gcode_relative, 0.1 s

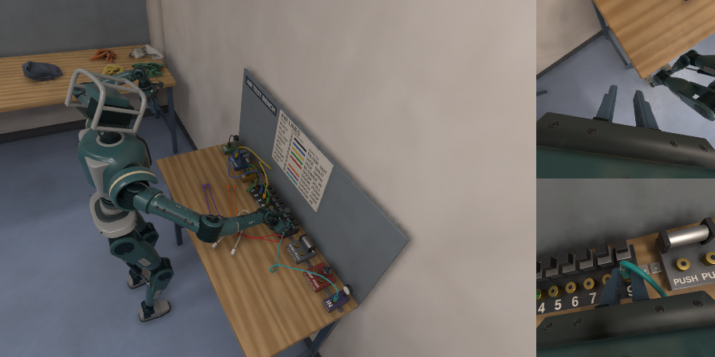R 653 -439 79, 70 -2 -71, -4 -100 0, 16. L 312 415 283, 19 -22 -96, -73 -68 1, 27. Base. Camera -53 -1132 1344, 44 56 -70, 85 -51 13

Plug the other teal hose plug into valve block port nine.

T1 G91 G1 X-0.5 Y-0.3 Z-2.5 A0.0 B0.0 C0.0 S0.2
